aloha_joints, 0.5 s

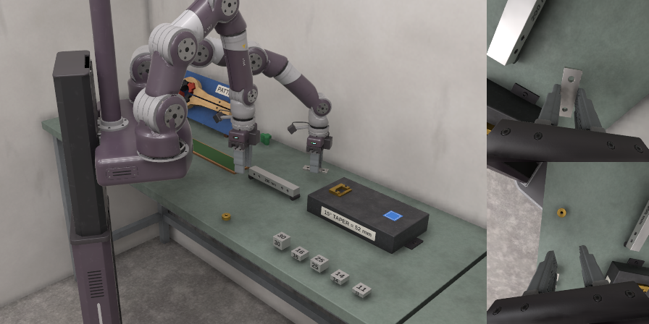R joints -32 18 29 121 -1 12 70, 301 -42 192, 0 -1 -100, 61 79 -1, 38. L joints -6 73 16 44 0 47 -29, 591 132 70, 0 0 -100, 58 82 0, 25. Torso joints 867. Base. Camera -35 -1544 961, 20 88 -44, 98 -22 0
[-0.107, 1.277, 0.276, 0.770, 0.000, 0.821, -0.507, 0.27, -0.552, 0.319, 0.506, 2.104, -0.018, 0.216, 1.224, 0.40, 0.867, 0.000, 0.000, 0.000]

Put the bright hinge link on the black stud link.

[-0.107, 1.191, 0.283, 0.823, 0.000, 0.855, -0.508, 0.00, -0.552, 0.319, 0.506, 2.105, -0.019, 0.215, 1.225, 0.40, 0.867, 0.000, 0.000, 0.000]
